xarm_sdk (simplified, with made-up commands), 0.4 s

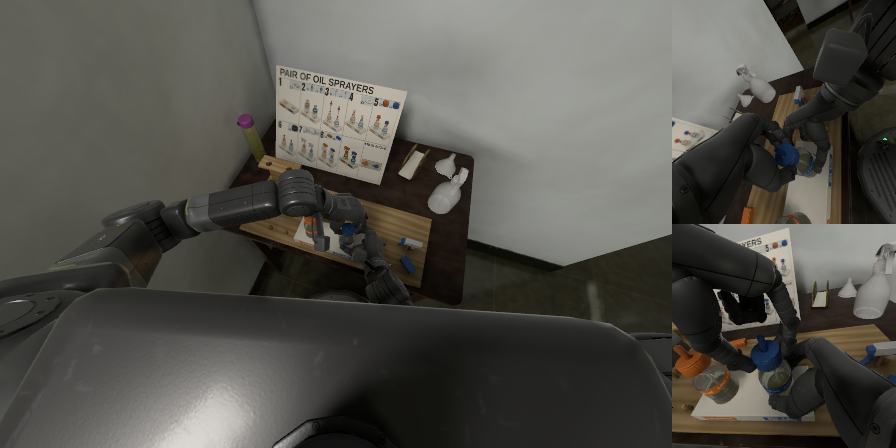R 308 -18 811, 37 64 -67, 87 -49 0, 39, tips 15 18 125, 23 72 126, 7 72 126, -11 43 56, -22 42 51. L 308 -10 879, 0 0 -100, -36 93 0, 28, tips 15 -26 124, 24 -70 125, 6 -69 125, -10 -41 57, -21 -41 51. Base. Head 4 64. Camera 54 5 1427, 44 3 -90, 6 -100 0
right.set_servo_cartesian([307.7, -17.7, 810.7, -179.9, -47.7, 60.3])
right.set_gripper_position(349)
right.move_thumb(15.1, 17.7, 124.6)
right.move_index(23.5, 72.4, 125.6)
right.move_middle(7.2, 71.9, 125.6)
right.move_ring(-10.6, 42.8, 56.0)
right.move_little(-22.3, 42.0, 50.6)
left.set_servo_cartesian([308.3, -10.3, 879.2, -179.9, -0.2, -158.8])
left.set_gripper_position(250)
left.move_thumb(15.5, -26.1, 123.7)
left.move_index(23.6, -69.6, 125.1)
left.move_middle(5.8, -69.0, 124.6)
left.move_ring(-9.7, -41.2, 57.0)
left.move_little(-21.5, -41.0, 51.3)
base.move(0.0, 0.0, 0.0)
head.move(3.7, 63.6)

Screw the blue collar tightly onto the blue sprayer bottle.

right.set_servo_cartesian([308.4, -17.0, 810.4, -179.8, -47.9, 60.3])
right.set_gripper_position(219)
right.move_thumb(19.3, 61.1, 108.5)
right.move_index(20.9, 49.1, 118.6)
right.move_middle(5.8, 49.8, 116.5)
right.move_ring(-10.8, 43.0, 56.0)
right.move_little(-21.8, 42.1, 50.5)
left.set_servo_cartesian([309.6, -9.5, 877.9, -179.2, -0.5, -208.1])
left.set_gripper_position(104)
left.move_thumb(19.6, -61.9, 108.1)
left.move_index(21.7, -50.5, 119.2)
left.move_middle(5.2, -53.0, 117.7)
left.move_ring(-10.7, -43.2, 57.0)
left.move_little(-21.5, -41.1, 52.2)
